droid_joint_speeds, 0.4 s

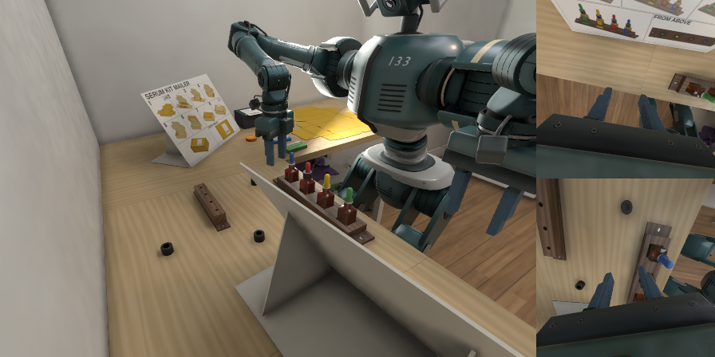R joints 112 32 -109 119 -77 75 -31, 366 -89 133, 0 1 -100, -92 -40 -1, 44. L joints 93 92 -74 132 102 -104 42, 292 362 194, 1 0 -100, 0 -100 0, 47. Torso joints 364. Base. Camera 708 501 454, -41 -77 -49, -87 49 -4

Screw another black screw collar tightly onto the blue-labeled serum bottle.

[-0.16, 0.28, -0.11, 0.02, -0.23, -0.03, -0.92, 0.60, 0.00, 0.00, 0.00, 0.00, 0.00, 0.00, 0.00, 0.57, 0.000, 0.000, 0.000, 0.000]
